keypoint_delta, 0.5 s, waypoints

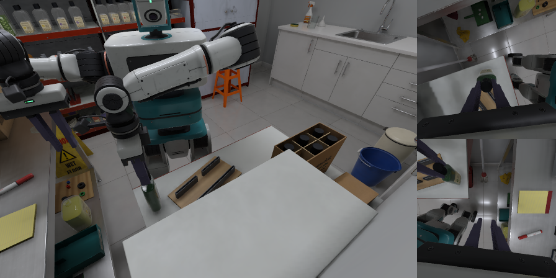R -421 352 397, 0 100 0, -92 0 -40, 26. L -196 429 341, 0 100 0, -36 0 93, 30. Base. Camera 586, -1 65 76, 100 2 0

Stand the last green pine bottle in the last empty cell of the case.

R501500501500500498500500498 L515465510499500493501500507 B500500500
